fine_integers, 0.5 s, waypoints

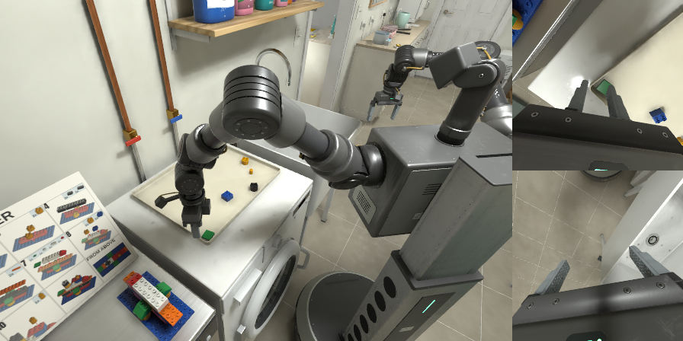R 576 -173 142, 0 0 -100, 0 100 0, 110. L 79 674 72, -1 0 -100, 99 -12 -1, 35. Base. Camera -460 598 733, 76 -14 -63, -15 -99 3
57603,-17307,14230,2,-31414,5,11000,7875,67386,7227,-23480,-20775,66,3475,0,0,0

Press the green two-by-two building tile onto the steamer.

57593,-17298,14228,2,-31412,-3,11000,10239,64742,5286,-27396,-15441,-7,3475,-1,-9,3
